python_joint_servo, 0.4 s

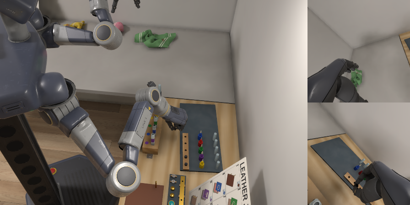R joints 62 67 -88 113 36 -83 62, 489 -244 102, 0 0 -100, 97 -25 0, 0, tips 15 36 124, 17 57 125, 7 45 63, -10 43 56, -22 42 51. L joints -32 100 49 98 -70 -113 -56, 478 262 381, 0 0 -100, -100 0 0, 96, tips 15 12 123, 21 -106 124, 4 -106 125, -13 -107 122, -28 -104 102. Torso joints 508. Base. Camera 97 -908 1041, 28 63 -72, 91 -40 0
right.servo_j([1.076, 1.161, -1.536, 1.967, 0.628, -1.452, 1.086])
right.gripper.move(0.000)
right.move_thumb(0.015, 0.036, 0.124)
right.move_index(0.017, 0.057, 0.125)
right.move_middle(0.007, 0.045, 0.063)
right.move_ring(-0.010, 0.043, 0.056)
right.move_little(-0.022, 0.042, 0.051)
left.servo_j([-0.558, 1.751, 0.853, 1.710, -1.228, -1.964, -0.980])
left.gripper.move(0.096)
left.move_thumb(0.015, 0.012, 0.123)
left.move_index(0.021, -0.106, 0.124)
left.move_middle(0.004, -0.106, 0.125)
left.move_ring(-0.013, -0.107, 0.122)
left.move_little(-0.028, -0.104, 0.102)
torso.move(0.508)
base.move(0.000, 0.000, 0.000)

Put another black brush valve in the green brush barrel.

right.servo_j([0.960, 1.213, -1.474, 2.123, 0.730, -1.549, 1.084])
right.move_thumb(0.017, 0.046, 0.121)
right.move_index(0.018, 0.047, 0.121)
right.move_middle(0.007, 0.045, 0.062)
right.move_little(-0.021, 0.041, 0.051)
